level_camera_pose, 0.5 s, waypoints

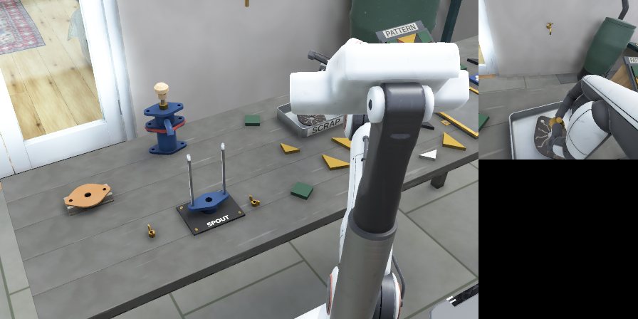R 239 871 1408, -33 94 7, 18 -1 98, 1, tips 24 48 154, 26 78 157, 9 62 90, -14 59 80, -31 59 73. Base. Camera 944, 0 62 78, 100 0 0
R560718602467594507518499598001t500500500i500500500m500500500r500500500l500500500 B500500500

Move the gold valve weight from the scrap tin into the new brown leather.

R557716601466594506516499599001t500506498i501494497m500502499r500503499l500500499
